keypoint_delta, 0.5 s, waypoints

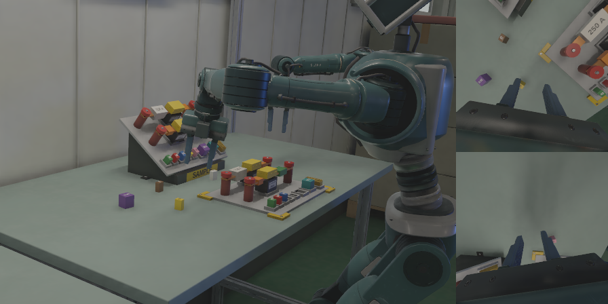R 187 353 1815, 0 100 0, 97 0 -26, 36. L -50 361 1358, -12 99 12, 99 13 -10, 46. Base. Camera 480, 2 24 97, 100 -7 0

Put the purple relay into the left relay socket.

L389538462478492550497501467 B500500500
